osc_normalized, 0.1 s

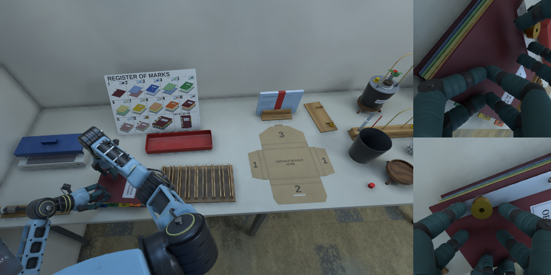R 558 -72 70, -5 7 -100, -79 -61 0, 35, tips 19 -25 131, 19 26 131, -19 25 131, -19 -25 131. L 485 -12 55, 20 -66 -73, 20 -70 69, 0, tips 19 10 131, 19 -3 126, -19 -2 126, -19 10 131. Base. Camera -30 -237 909, 52 -26 -81, -48 -87 -3

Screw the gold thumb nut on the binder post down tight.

[-0.011, -0.020, 0.000, 0.000, 0.000, 0.329, 0.38, 0.000, 0.000, 0.000, 0.000, 0.000, 0.000, 0.000, 0.000, 0.000, 0.000, 0.000, 0.000, 0.000, 0.000, 0.000, 0.000, 0.000, 0.000, 0.99, 0.000, 0.000, 0.000, 0.000, 0.000, 0.000, 0.000, 0.000, 0.000, 0.000, 0.000, 0.000, 0.000, 0.000, 0.000]
